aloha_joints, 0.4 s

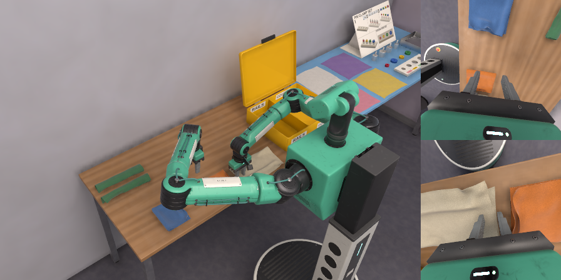R joints 81 2 -104 95 80 -79 95, 461 102 14, 0 -5 -100, 1 100 -5, 30. L joints 115 65 -117 115 98 -81 -43, 511 348 194, 1 -1 -100, 100 -2 1, 50. Torso joints 621. Base. Camera -554 1061 1519, 59 -45 -67, -62 -79 -1
[2.009, 1.134, -2.036, 2.013, 1.704, -1.422, -0.758, 0.46, 1.421, 0.043, -1.821, 1.651, 1.395, -1.381, 1.657, 0.28, 0.621, 0.000, 0.000, 0.000]

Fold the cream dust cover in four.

[2.008, 1.133, -2.036, 2.011, 1.705, -1.422, -0.760, 0.46, 1.413, 0.042, -1.826, 1.643, 1.389, -1.377, 1.653, 0.21, 0.621, 0.000, 0.000, 0.000]
